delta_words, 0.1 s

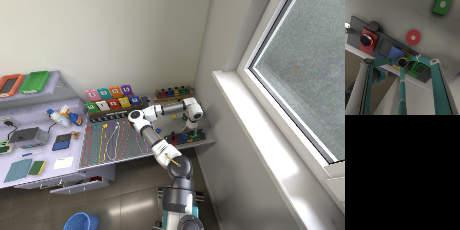R 132 950 450, -4 100 -5, 98 5 19, 28, tips 0 -19 199, 18 11 199, -18 11 199. Base. Head -84 56. Camera 998, 0 83 55, 100 0 0

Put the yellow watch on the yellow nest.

R down 7 away 1 tipaway 0 close 15t500507498i490493497m511493496 B500500500 E500500
